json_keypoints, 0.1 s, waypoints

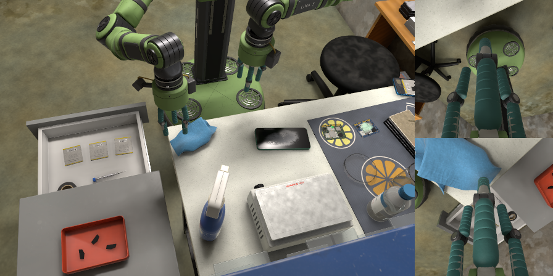R 552 -300 333, 22 1 -98, 96 -16 22, 44. L 469 -75 374, 1 0 -100, 9 -100 0, 46. Camera 1010 -369 1051, -48 17 -86, 25 97 5
{"right": {"points": [525.8, -301.9, 449.6, 521.6, -295.1, 325.7, 583.2, -305.2, 339.6]}, "left": {"points": [468.2, -75.7, 493.9, 472.1, -108.1, 373.8, 466.4, -42.7, 373.9]}}

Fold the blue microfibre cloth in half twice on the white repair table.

{"right": {"points": [544.2, -307.8, 448.9, 529.2, -300.0, 325.9, 591.0, -314.4, 334.1]}, "left": {"points": [468.7, -75.9, 493.5, 472.5, -108.9, 373.6, 466.7, -43.6, 373.4]}}
